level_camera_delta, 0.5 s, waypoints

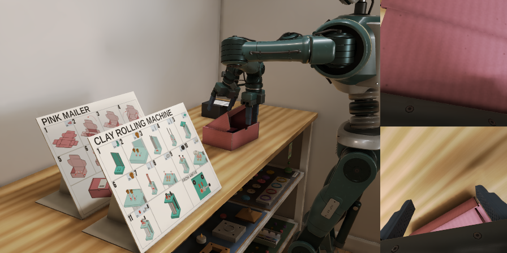R 142 457 1762, -28 93 22, 86 14 49, 100. L 255 449 1544, 0 100 0, 62 0 79, 40. Base. Camera 570, 0 30 96, 100 -2 0

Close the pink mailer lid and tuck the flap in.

R474555451505456483500 L500500500500500500500 B500500500
